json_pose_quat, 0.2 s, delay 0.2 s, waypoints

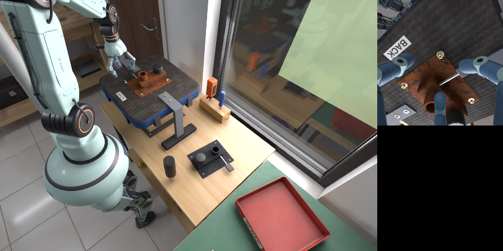R 296 233 328, -1 -1 -100, 92 38 -1, 65, tips 0 -49 147, 32 19 140, -30 18 137. Base. Camera 12 -586 916, 40 46 -79, 75 -66 0
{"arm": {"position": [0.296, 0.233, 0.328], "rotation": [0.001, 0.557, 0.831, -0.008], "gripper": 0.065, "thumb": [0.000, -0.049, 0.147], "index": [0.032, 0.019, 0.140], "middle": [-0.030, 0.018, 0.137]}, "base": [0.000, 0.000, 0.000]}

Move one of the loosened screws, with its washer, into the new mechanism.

{"arm": {"position": [0.296, 0.233, 0.320], "rotation": [0.002, 0.555, 0.832, -0.008], "gripper": 0.031, "thumb": [0.000, -0.030, 0.133], "index": [0.017, 0.010, 0.133], "middle": [-0.016, 0.009, 0.132]}, "base": [0.001, 0.001, 0.000]}
